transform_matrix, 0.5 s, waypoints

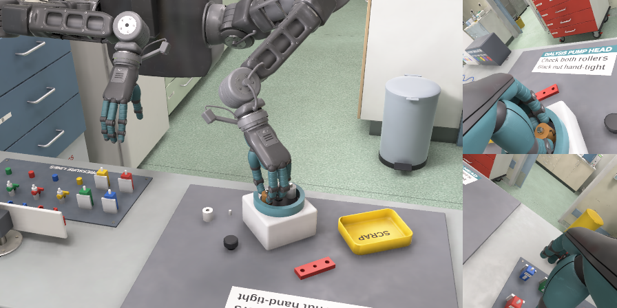R 451 89 177, 0 0 -100, 100 0 0, 96, tips 15 -12 123, 21 106 124, 4 106 125, -13 107 122. L 556 441 113, 0 1 -100, -62 -79 0, 20, tips 15 -30 124, 24 -64 125, 6 -64 125, -10 -40 66. Camera 1470 642 753, -83 -25 -50, -27 96 -3
right matrix: 0.000 1.000 0.000 0.451 1.000 0.000 0.000 0.089 0.000 0.000 -1.000 0.177; gripper: 0.096; thumb: 0.015 -0.012 0.123; index: 0.021 0.106 0.124; middle: 0.004 0.106 0.125; ring: -0.013 0.107 0.122
left matrix: 0.789 -0.615 -0.002 0.556 -0.615 -0.789 0.005 0.441 -0.005 -0.003 -1.000 0.113; gripper: 0.020; thumb: 0.015 -0.030 0.124; index: 0.024 -0.064 0.125; middle: 0.006 -0.064 0.125; ring: -0.010 -0.040 0.066

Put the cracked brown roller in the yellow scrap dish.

left matrix: 0.789 -0.615 -0.001 0.558 -0.615 -0.789 0.005 0.439 -0.004 -0.004 -1.000 0.113; gripper: 0.015; thumb: 0.015 -0.034 0.124; index: 0.023 -0.062 0.125; middle: 0.006 -0.062 0.125
